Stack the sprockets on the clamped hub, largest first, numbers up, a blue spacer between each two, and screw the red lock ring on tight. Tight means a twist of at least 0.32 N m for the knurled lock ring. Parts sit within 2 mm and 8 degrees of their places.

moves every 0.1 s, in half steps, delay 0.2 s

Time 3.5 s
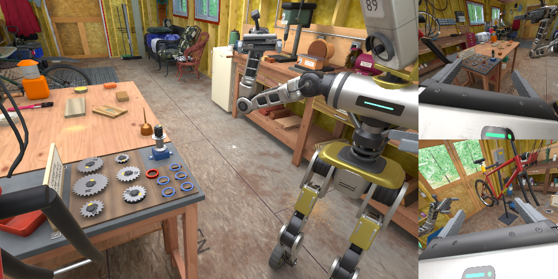C530 R539529439481507402402506519110e546597499 L593555349415507552551527581110e695598319

hold
B500500497
B500500487
B500500474
L498500501 B500500462
R499500503 B500500451
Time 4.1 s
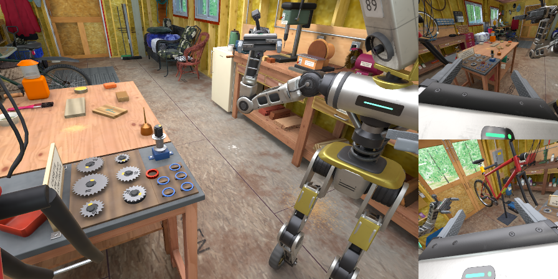C530 R539529440480507402402506521110e547597501 L592555349415507553553527581110e693598318

B500500441
R501500502 B500500434
L499500503 B500500428
B500500424
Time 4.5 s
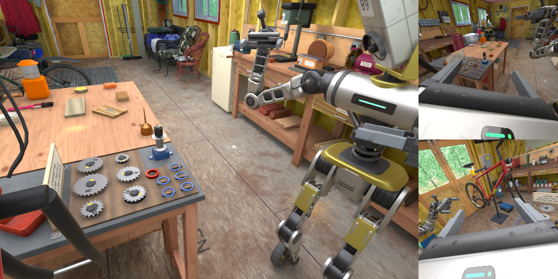C530 R542529455466507406406506534110e558597514 L581555358424507564563527573110e677598312

B500500422
B500500423
B500500426
R500500500 B500500432
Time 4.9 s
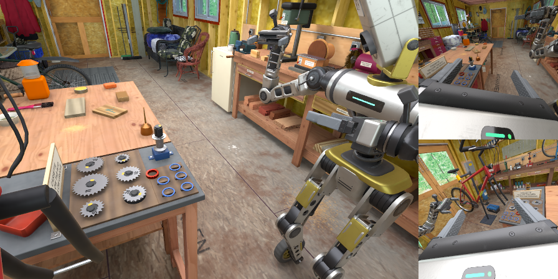C530 R552529480444507417418506556110e579597531 L565555377442507581580527554110e650598308

B500500439
B500500448
L501500497 B500500458
B500500470
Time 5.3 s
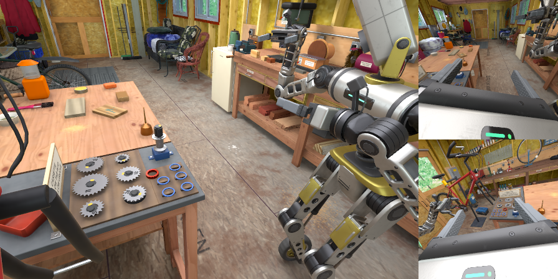C530 R564529498429507430430506571110e602597543 L557555394459507591589527538110e625598310

R499500498 B500500483
R498500497 L501500497 B502500496
B509500506
R497500499 B521500516
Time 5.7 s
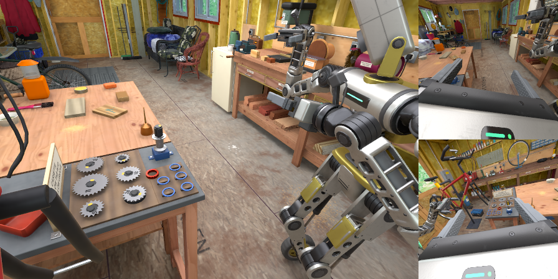C530 R569529504424507436436506577110e613597546 L554555400466507594591527531110e614598312

L496502500 B533501524
B544501532
R496500497 B553502538
L499500498 B560502543
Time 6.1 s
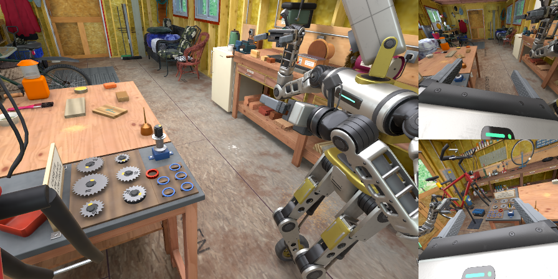C530 R555529498427507432432506573110e600597544 L546555394461507592589527536110e611598310

B564503546
B565503548
R501500497 B564503547
B561502544
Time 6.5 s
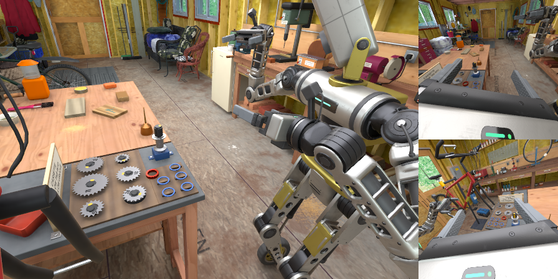C530 R521529481437507423423506564110e562597533 L526555376450507586584527547110e602598302

B555502540
B546502534
B536501527
B525501519
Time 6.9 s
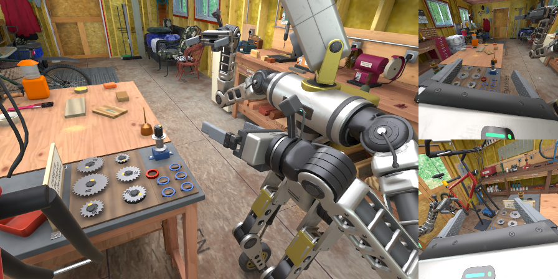C530 R490530460447507415416506553110e523597516 L508555357439507579577527557110e593598293

R503500505 B513500510
L501498502
L502498503
hold
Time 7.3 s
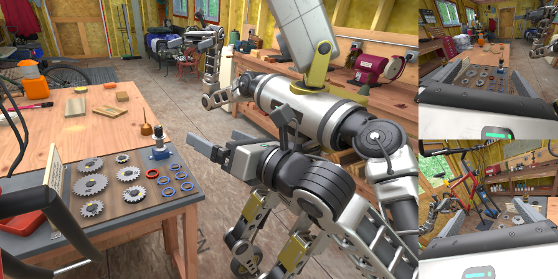C530 R480530451451507413413506549110e506597507 L503555349435507576575527561110e590598288

hold
hold
hold
hold
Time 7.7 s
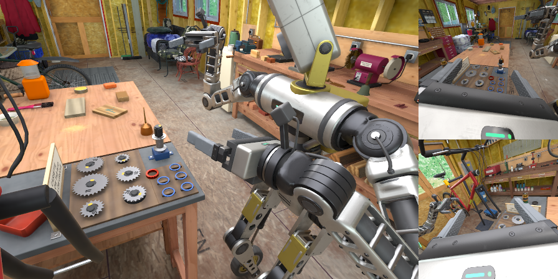C530 R481529452451507413413506549110e507597507 L503555350435507576575527561110e590598289

R499500498
R497500495
R495502491501498497500
R495502487503498496500e489494497
R492504482503498494500e484490495
R490504478503496494500e484490495
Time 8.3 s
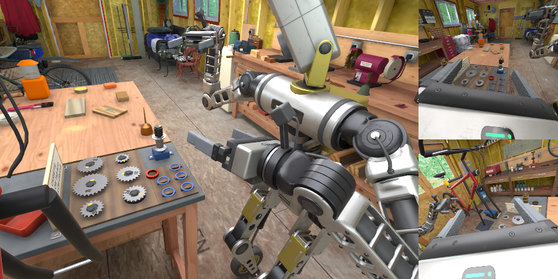C530 R480530451452507413413507549110e506597507 L503555350435507576575527561110e590598289

R488506475505496493500e485488497
R488506470507496492500e482484496
R488508466507496492500e481482495
R486510462509498491500e479482496
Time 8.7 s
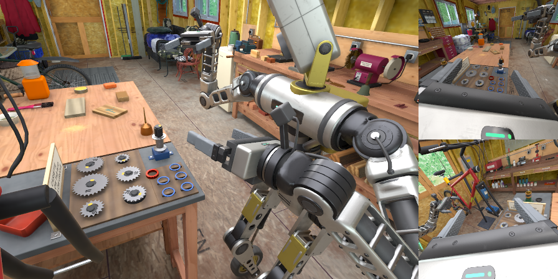C530 R478531446454512412412510547110e503595506 L503555350435507576575527561110e590598288

R485514460510498490500e479480496
R486516458510498490500e482478496
R486518458512500489500e479476496
R486520458514502488500e476472495
